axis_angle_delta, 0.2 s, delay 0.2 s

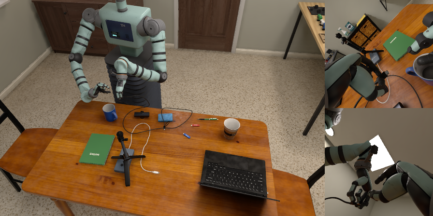R 428 84 219, 0 100 0, 0 0 100, 10, tips 13 23 105, 13 55 106, 5 37 62. L 437 174 190, 0 0 -100, -95 -32 0, 2, tips 15 -28 91, 16 -46 91, 6 -38 53. Base. Camera 1326 879 1151, -65 -31 -69, -40 92 -4

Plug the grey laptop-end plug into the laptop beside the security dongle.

right position: 0.0 0.2 0.0; thumb: 0.0 0.1 0.0; index: 0.0 0.0 0.0; middle: 0.0 0.0 -0.1
left position: -0.6 -1.8 1.9; rotation: -0.02 0.02 -1.00 14.1; gripper: 0.0; thumb: 0.0 -0.5 -0.3; index: 0.1 0.4 -0.2; middle: 0.0 0.0 0.0
base: 0.0 0.0 0.0
